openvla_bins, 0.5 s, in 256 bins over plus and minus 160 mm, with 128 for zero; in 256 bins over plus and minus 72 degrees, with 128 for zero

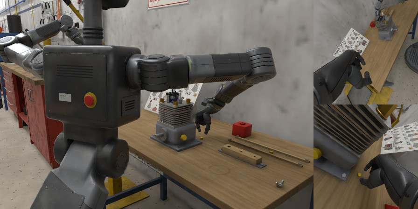R 219 123 1255, 1 97 25, -59 -20 78, 14, tips 15 26 125, 15 67 126, 6 43 74, -10 40 66, -22 39 59. L -361 -222 1384, 0 97 24, -100 2 -7, 12, tips 17 -28 106, 17 -67 108, 6 -43 74, -10 -40 66, -21 -39 59. Base. Camera 1233, -1 -97 -24

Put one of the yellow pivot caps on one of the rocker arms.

125 149 133 127 129 128 37 128 128 128 128 128 128 128 128 128 128 128 128 128 128 128 128 128 128 128 128 128 33 128 128 128 128 128 128 128 128 128 128 128 128 128 128 128 128 128 128
